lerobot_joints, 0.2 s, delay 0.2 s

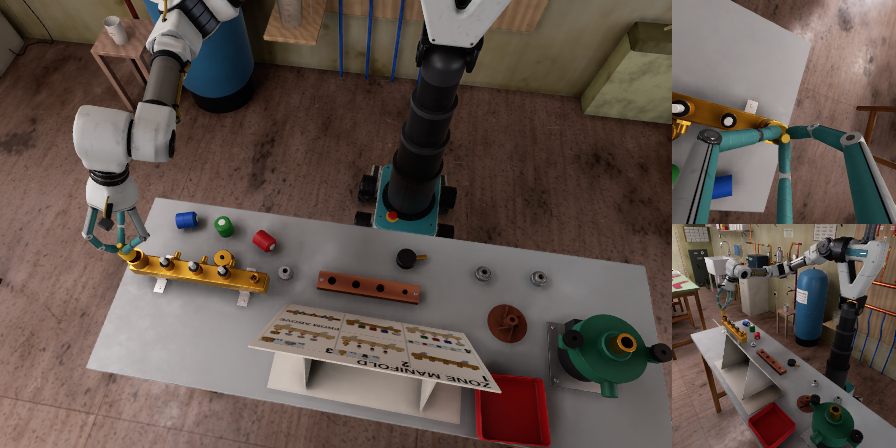R joints 21 63 -18 98 47 -84 115, 567 -614 162, 30 -24 -92, -20 -96 19, 6, tips 0 -10 198, 7 5 198, -8 5 198. Torso joints 471. Base. Camera 825 -108 947, -44 -9 -89, -18 98 -2
{"j1.pos": 21.0, "j2.pos": 62.8, "j3.pos": -18.1, "j4.pos": 97.7, "j5.pos": 46.7, "j6.pos": -84.3, "j7.pos": 114.9, "grip.pos": 3, "thumb_x.pos": 0.0, "thumb_y.pos": -10.1, "thumb_z.pos": 198.5, "index_x.pos": 6.9, "index_y.pos": 5.0, "index_z.pos": 198.3, "middle_x.pos": -7.9, "middle_y.pos": 5.4, "middle_z.pos": 198.5, "t1.pos": 471.1, "forward.pos": 0.0, "left.pos": 0.0, "turn_left.pos": 0.0}

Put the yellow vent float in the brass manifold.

{"j1.pos": 20.4, "j2.pos": 62.8, "j3.pos": -17.9, "j4.pos": 97.2, "j5.pos": 47.6, "j6.pos": -84.5, "j7.pos": 114.6, "grip.pos": 3, "thumb_x.pos": 0.0, "thumb_y.pos": 5.0, "thumb_z.pos": 192.7, "index_x.pos": -10.6, "index_y.pos": -5.6, "index_z.pos": 189.9, "middle_x.pos": 9.3, "middle_y.pos": -8.2, "middle_z.pos": 189.5, "t1.pos": 471.1, "forward.pos": 0.1, "left.pos": -0.2, "turn_left.pos": 0.0}
